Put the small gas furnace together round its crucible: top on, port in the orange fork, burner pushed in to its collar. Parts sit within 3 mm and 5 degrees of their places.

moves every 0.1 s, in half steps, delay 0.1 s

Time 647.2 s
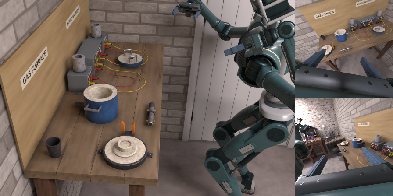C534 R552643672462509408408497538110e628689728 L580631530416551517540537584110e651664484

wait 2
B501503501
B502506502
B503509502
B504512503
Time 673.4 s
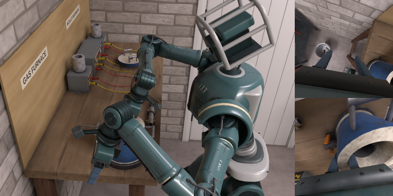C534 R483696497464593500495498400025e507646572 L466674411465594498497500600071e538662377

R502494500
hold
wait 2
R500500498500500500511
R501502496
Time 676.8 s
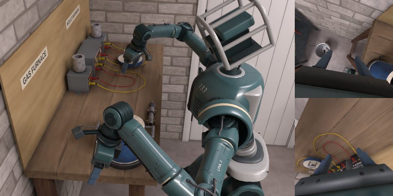C534 R481684594470593521443500418078e550652633 L466674411465594498497500600071e538662377

R493512610500518500500
R493510610500518500500
R493510610502520500500
R493510610502520502500
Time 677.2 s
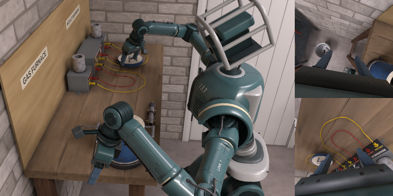C534 R479686618473593525432500427078e559655637 L466674411465593498497500600071e538662377

R493510610502520502500e517498504
R495508610502520502500e513498503
R493508610502518502500
R493510610500518500500
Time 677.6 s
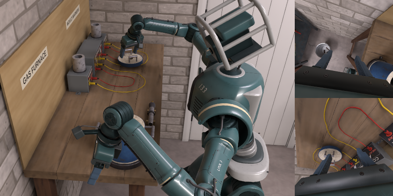C534 R478688642477593530421500438078e563656638 L466674411465594498497500600071e538662377

R495510610500520500500
R492508609502520502500
R492514607502518502500
R492524598502518502500
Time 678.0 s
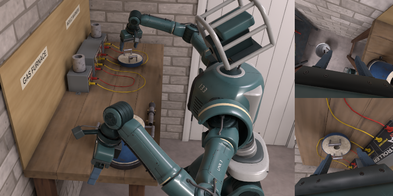C534 R477691666481593533413500450078e559656637 L466674411465593498497500600071e538662377

R493530577502516502500
R493534549502512500500
R495528522502508500500
R495514505
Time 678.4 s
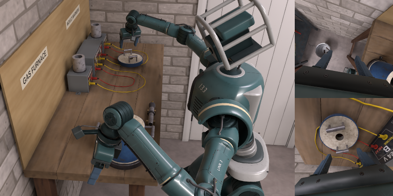C534 R476696682485592535408500460078e552658634 L466674411465594498497500600071e538662377

R498504500e502494500
hold
hold
hold
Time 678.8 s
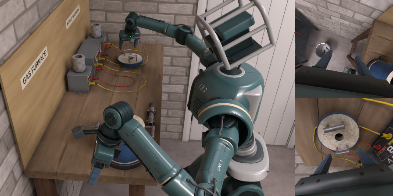C534 R475699684486592536408501462078e551657634 L466674411465593498497500600071e538662377

R503514512500502500500
R505528521500504502500
R500544525
R495550524500502500488
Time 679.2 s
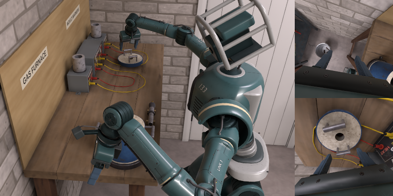C534 R475701686486592536407500463078e551658634 L466674411465594498497500600071e538662377

R494544518
R494530512
R497514505
hold
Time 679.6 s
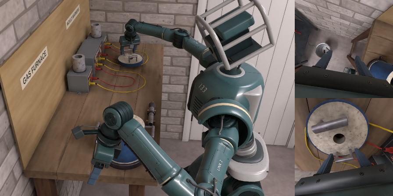C534 R474711690486592536407500464066e547662632 L466674411465594498497500600071e538662377

R500500500
R500500502500500500461
hold
hold
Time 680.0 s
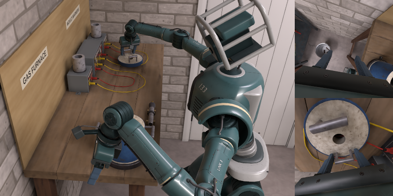C534 R474711691486592536407500464058e547662632 L466674411465594498497500600071e538662377

hold
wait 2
R500482498
R499460496
R499436480500496500500
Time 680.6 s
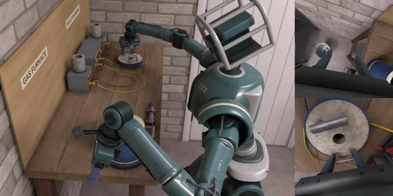C534 R474711691486592536407500464052e547662632 L466674411465594498497500600071e538662377

R498424457498492500500
R498426431498488500500
R498434410500486500500e536478514
R496438402500484500500e529480510
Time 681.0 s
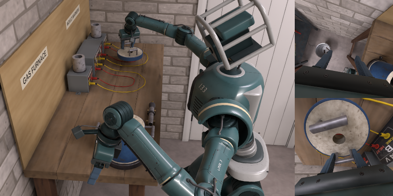C534 R474698684484592536408500460052e552657634 L466674411465594498497500600071e538662377

R496440400498484498500e517482504
R495440399498482498500
R497442398498482498500
R497444396498484500500
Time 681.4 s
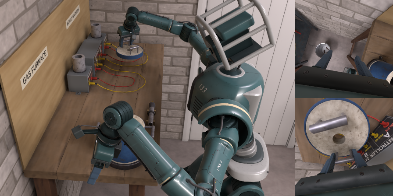C534 R473684661480592534415501448052e557654636 L466673411465594498497500600071e538662377

R496448394498484500500
R496454392498482498500
R495460390500482498500e479478488
R496464386500482500500e476476487
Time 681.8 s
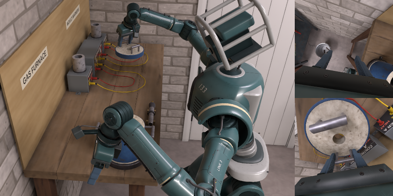C534 R473674642476592531421500439052e555651635 L466674411465594498497500600071e538662377

R497468388498482498500e472480484
R496472386498482498500e463484480
R496478386500482498500e460482476
R498484384500482498500e459480474
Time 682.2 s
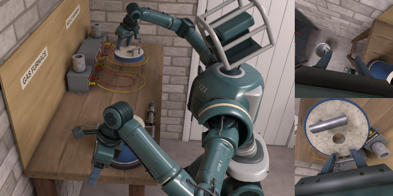C534 R472668618472592528430500429052e549647632 L466674411465594498497501600071e538662377

R498488385498484500500e463472472
R498492385498484500500e464466467
R500496385500484498500e458470462
R500498383500482498500e455468455
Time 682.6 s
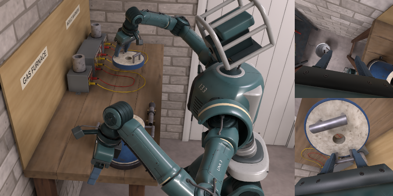C534 R472665590468592524440500420052e541641625 L466674411465594498497501600071e538662377

R498498385500482498500e460458450
R499498387500484498500e459466448
R500498385500484500500e454476441
R501498387500484500500e453482437
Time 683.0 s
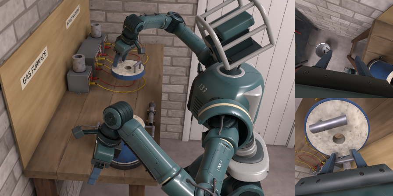C534 R472665565466592520451501413052e531634614 L466674411465594498497501600071e538662377

R499496389498484498500e456484432
R500496385498482498500e456486426
R500498385500482500500e461484421
R500498385500484500500e464486416
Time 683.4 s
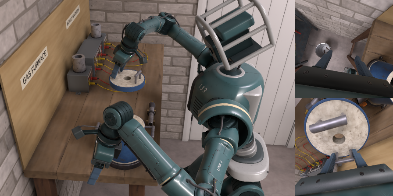C534 R472665541464592516462501408052e521630600 L466674411465594498497501600071e538662377

R500498385500484498500e470488413
R500498385500482498500
R501498387500482500500
R501502389498484500500
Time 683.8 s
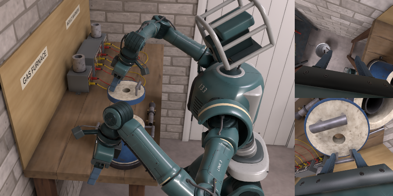C534 R472665516463592512474502403052e514627580 L466674411465594498497501600071e538662377

R501504389500484500500
R502510395500482500500e496502411
R503514407500484500500e501506424
R502520438500488498500e499512451
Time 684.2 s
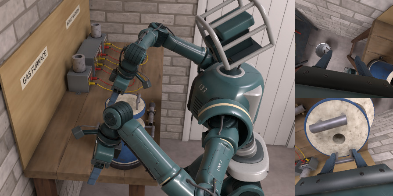C534 R472667491461592507486502401052e512628560 L466674411465594498497500600071e538662377

R501524469500490498500e497514478
R498514492e498508498
Re500500502
R502496500
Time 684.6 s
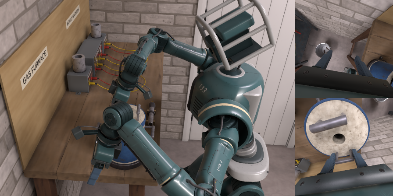C534 R472671483461592504493502400052e512630553 L466674411465594498497500600071e538662377

hold
R500500502500500498500
R498510502499500496500
R497520503499500494500
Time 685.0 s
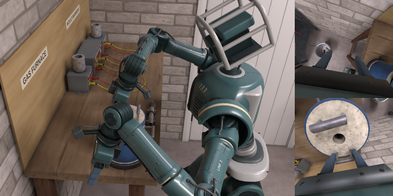C534 R472672483462592504493501400052e512630553 L466674411465594498497500600071e538662377

R498522502
R500518502
R502514500500500498500
R502512500
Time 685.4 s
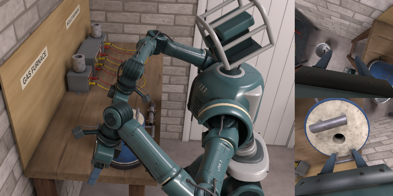C534 R472677483463593504493501400052e510633554 L466674411465594498497500600071e538662377

hold
hold
R500502500
hold
R500498500500500498500
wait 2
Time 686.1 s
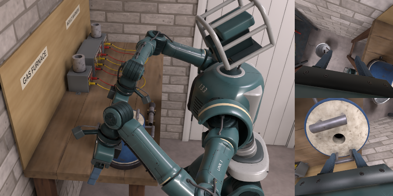C534 R472677483464593503493500400052e510634554 L466674411465594498497500600071e538662377

hold
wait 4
R500498500500500498515
R500502500500500500500
R502504500502500500500
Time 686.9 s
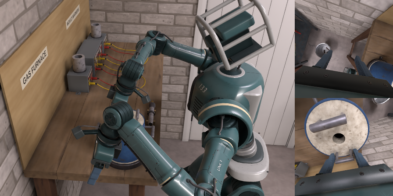C534 R472677483464593503493500400062e510634554 L466674411465594498497500600071e538662377

R500506502
R500502500
hold
hold
R504490499
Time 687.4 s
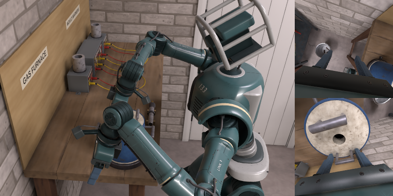C534 R472678483464593503493501400067e510634554 L466674411465594498497500600071e538662377

R510474500
R521454501500502500500
R528440508500504498490
R535446527497510495500
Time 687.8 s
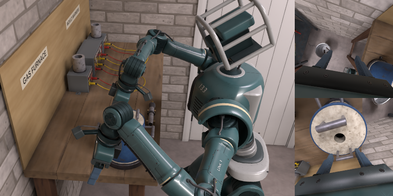C534 R474673483464593503492501400067e511632554 L466674411465594498497500600071e538662377

R537468553494520491500
R541488581493530485500e501494576
R547502598491538479500e505496593
R553508607489544478500e518486607
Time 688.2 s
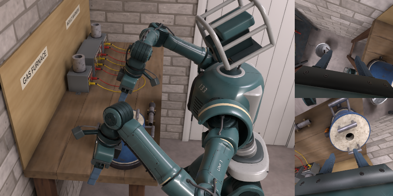C534 R482665494471595504479498402057e512628564 L466674411465594498497500600071e538662377

R557510612486548476500e527494617
R556514610486548476500e528512615
R555520606484550475500e535526615
R551528597482550475500
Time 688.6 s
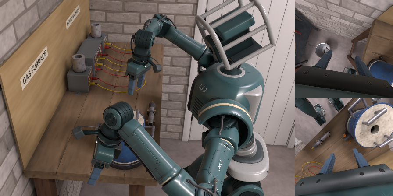C534 R494667517487599502447495415057e517628588 L466674411465594498497500600071e538662377

R549538589482550477500
R544546582481550480500
R539554573479550482500
R534562566478550483500
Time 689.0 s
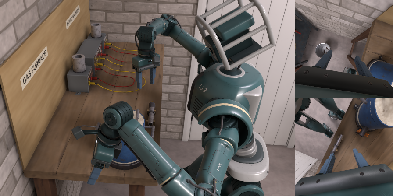C534 R504674536502599489420495441057e527637612 L466674411465594499497500600071e538662377

R526568560478548485500
R520576553476548487500
R514578544477546489500
R508572525480540492500
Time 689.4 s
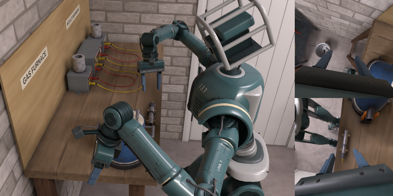C534 R509689550505595470403498475057e544650630 L466674411465594499497500600071e538662377

R501564504483534496500
R495550489487526499500
R493534485492518500500
R495518487496510499500
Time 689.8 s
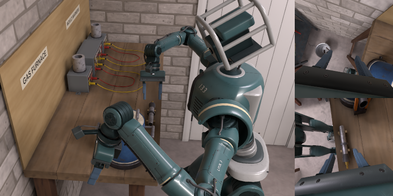C534 R510703552500590457400500501057e555659636 L466674411465594498497500600071e538662377

hold
hold
R500502498
R500516492
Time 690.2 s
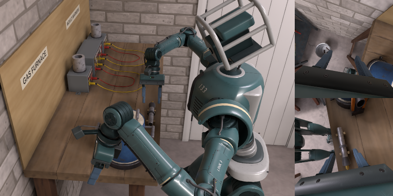C534 R509705550498589455400501505057e555660636 L466674411465594498497500600071e538662377

R500532484498500502500
R501544477
R502550475498500502488
R501542477500500500500
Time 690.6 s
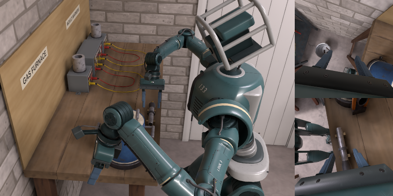C534 R509710548497589455400500505057e553662635 L466674411465594498497500600071e538662377

R500528484
R500514492
hold
hold
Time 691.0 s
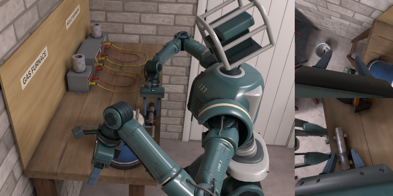C534 R509718544497589455400500505045e549665633 L466674411465594498497500600071e538662377

R498500502500500500463
hold
R500500500
hold
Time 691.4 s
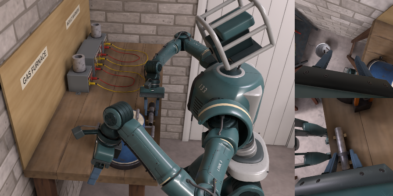C534 R509718544497589455400500505033e549665633 L466674411465594498497500600071e538662377

hold
hold
R500484500
R498468498
R487458497
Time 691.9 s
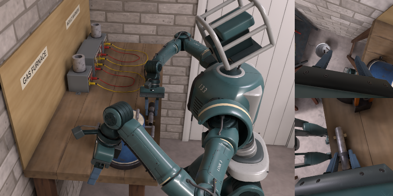C534 R509717544497589455400500505031e549664633 L466674411465594498497500600071e538662377

R470460497
R443476495
R422494491e449494473
R414502485e443496466
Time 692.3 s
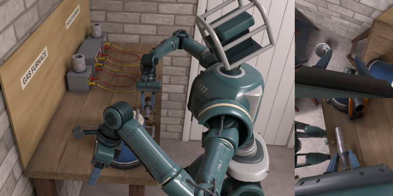C534 R503710543498589455400500505031e545662631 L466674411465593498497500600071e538662377

R423504479500500502500
R451502472
R479500472
R494498481
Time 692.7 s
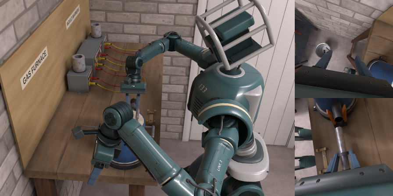C534 R488710539498589455400500505031e534662624 L466674411465594498497500600071e538662377

hold
hold
hold
R498500490500498500500
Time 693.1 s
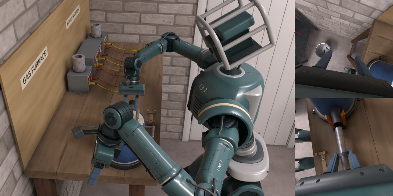C534 R487710536497589455400500505031e532662622 L466674411465594498497500600071e538662377

R495500479
R496500474
R498500474
R498500464
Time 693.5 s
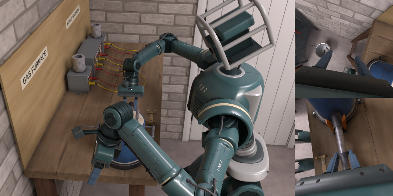C534 R486710533498589455400500504031e529662620 L466674411465594498497500600071e538662377

R499500449
R498500439
R498500437e464494459
R497500443e468492460
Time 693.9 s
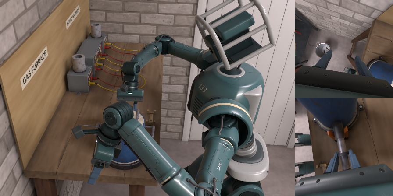C534 R486710523498589455400500505031e524662614 L466673411465593498497501600071e538662377

R499502449
R498502455
R497502462
R498502474
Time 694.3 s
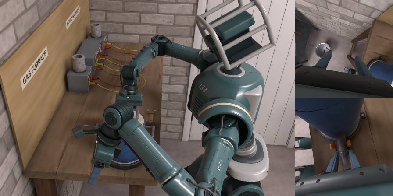C534 R485710515498590456400500505031e519660608 L466673411465593498497501600071e538662377

hold
hold
R500504484496500501515
R500504490
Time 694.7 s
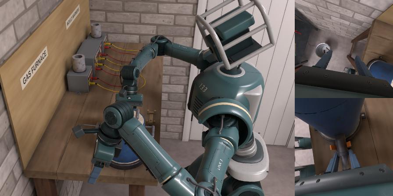C534 R485710515498590456400500505031e518660607 L466673411465593498497501600071e538662377

R500506502
R498500511
R499484506
R501464504
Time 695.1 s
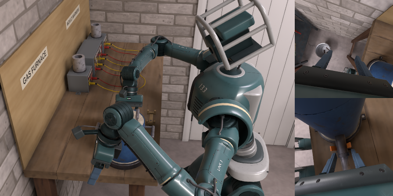C534 R485710515498589455400500505046e518661607 L466674411465594498496500600071e538662377

R501440522
R502424545500500500511
R504422561
R504428563
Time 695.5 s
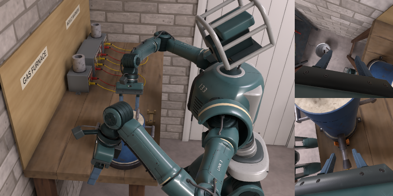C534 R486696521497589455400500505056e521656611 L466674411465593498497500600071e538662377

R502446553e531476530
R502466536
R502484518
R499494504
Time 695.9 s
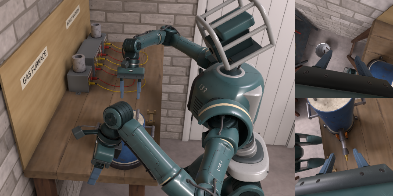C534 R486687531498589455400500505057e528652618 L466674411465594498497500600071e538662377

hold
hold
hold
hold
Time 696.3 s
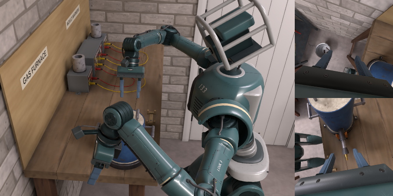C534 R486686531498589455400500505057e528651618 L466674411465594498497500600071e538662377

hold
hold
hold
hold
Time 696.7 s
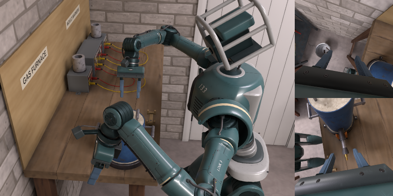C534 R486686531498589455400500505057e528651618 L466674411465594498497500600071e538662377

hold
hold
hold
hold
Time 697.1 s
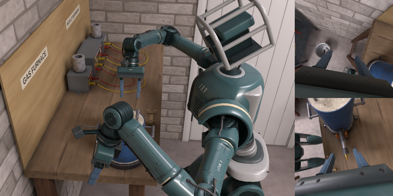C534 R486686531498589455400500505057e528651618 L466674411465594498497500600071e538662377

done
